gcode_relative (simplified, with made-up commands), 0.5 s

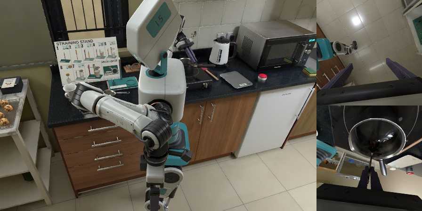R -198 -588 1077, -50 61 -61, -76 -65 -2, 9. L 55 521 1172, 0 0 -100, 0 100 0, 128. Base. Camera 55 937 1850, 0 -79 -62, -100 -2 3

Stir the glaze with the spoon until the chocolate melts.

T1 G91 G1 X5.3 Y-42.9 Z0.2 A0.0 B0.0 C0.0 S0.5
